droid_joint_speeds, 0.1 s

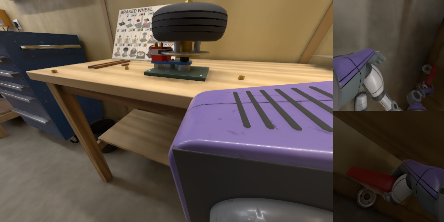R joints 35 3 53 40 49 56 -13, 161 -595 190, 1 -79 -61, -7 -61 79, 3, tips 14 33 122, 23 52 123, 6 49 121, -10 44 56. L joints 63 -3 -29 51 63 -76 45, 400 -128 248, -66 -75 0, -26 22 94, 96, tips 15 26 115, 22 -118 116, 4 -119 117, -12 -120 113. Torso joints 17. Base. Head -69 31. Camera 239 -84 910, 31 -79 -52, -93 -36 0

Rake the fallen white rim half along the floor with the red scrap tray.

[0.00, 0.01, 0.00, -0.02, 0.00, 0.00, 0.01, 1.00, 0.000, 0.000, 0.000, 0.000, 0.000, 0.000, 0.000, 0.000, 0.000, 0.000, 0.000, 0.000, 0.00, 0.00, 0.00, 0.01, -0.01, 0.00, 0.01, 0.00, 0.000, 0.000, 0.000, 0.000, 0.000, 0.000, 0.000, 0.000, 0.000, 0.000, 0.000, 0.000, 0.000, 0.001, -0.035, 0.00, 0.00, 0.00]
